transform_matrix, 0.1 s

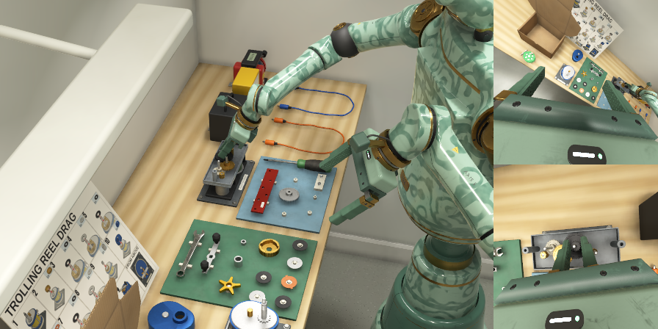R 545 -366 103, 50 -11 -86, -23 -97 -1, 20. L 391 306 518, 66 -17 -73, -2 -98 21, 110. Base. Camera 636 1298 1396, -7 -77 -63, -99 10 -1
right matrix: 0.837 -0.233 0.496 0.545 -0.204 -0.973 -0.113 -0.366 0.508 -0.006 -0.861 0.103; gripper: 0.020
left matrix: 0.753 -0.020 0.658 0.391 0.126 -0.976 -0.175 0.306 0.646 0.215 -0.732 0.518; gripper: 0.110
base: 0.000 0.000 0.000

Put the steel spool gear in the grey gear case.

right matrix: 0.836 -0.234 0.496 0.545 -0.204 -0.972 -0.115 -0.364 0.509 -0.005 -0.861 0.113; gripper: 0.030
left matrix: 0.752 -0.021 0.659 0.391 0.126 -0.976 -0.175 0.306 0.647 0.215 -0.732 0.518
